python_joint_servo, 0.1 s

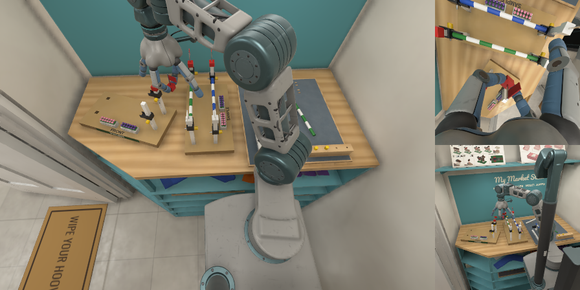R joints 7 -56 19 71 1 90 -103, 492 285 238, 0 -1 -100, -88 48 0, 17, tips 0 -18 158, 107 0 151, 0 18 158, -107 0 150. Torso joints 577. Base. Camera 7 159 673, 50 -3 -87, -5 -100 0
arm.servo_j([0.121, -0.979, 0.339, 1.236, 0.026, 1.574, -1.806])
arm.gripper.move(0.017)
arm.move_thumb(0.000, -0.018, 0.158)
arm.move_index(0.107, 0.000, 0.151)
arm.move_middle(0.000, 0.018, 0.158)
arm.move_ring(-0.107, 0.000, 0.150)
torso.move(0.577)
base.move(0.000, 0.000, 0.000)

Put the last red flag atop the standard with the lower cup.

arm.servo_j([0.022, -0.973, 0.437, 1.141, 0.037, 1.558, -1.807])
arm.gripper.move(0.002)
arm.move_thumb(0.000, -0.012, 0.156)
arm.move_middle(0.000, 0.009, 0.155)
